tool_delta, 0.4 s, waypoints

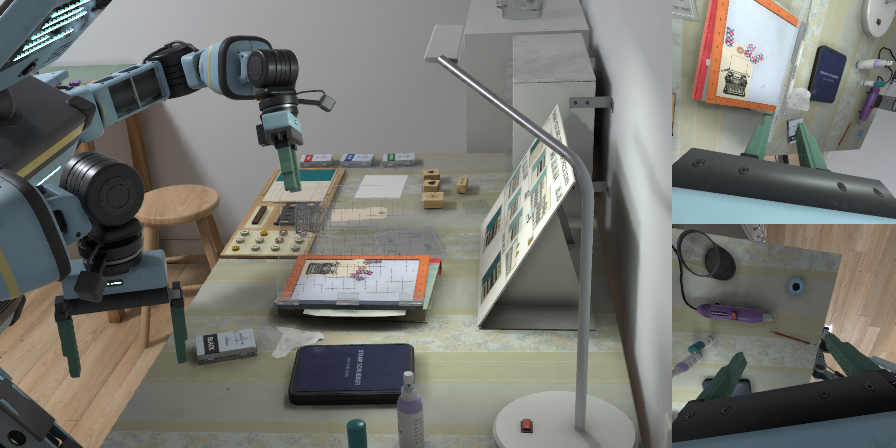R -280 555 938, -2 100 -2, -98 -2 -18, 110. L -119 586 1545, 11 89 -45, -11 -44 -89, 34. Base. Camera 808, -3 40 92, 100 7 0

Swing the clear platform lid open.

R500500500500500500501 L499509499503503501499 B500500500
